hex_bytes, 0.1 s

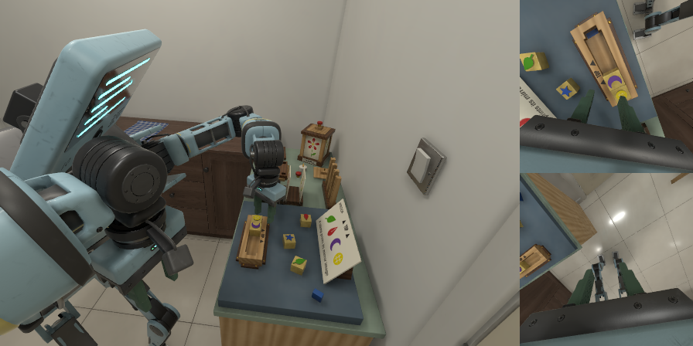R -144 357 226, 0 100 0, -44 0 -90, 46. L 33 503 563, 0 100 0, -69 0 72, 43. Base. Camera 617, 2 53 85, 100 -4 0

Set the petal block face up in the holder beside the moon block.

8008008008008008009527B27F08007FE806A259BB800800800
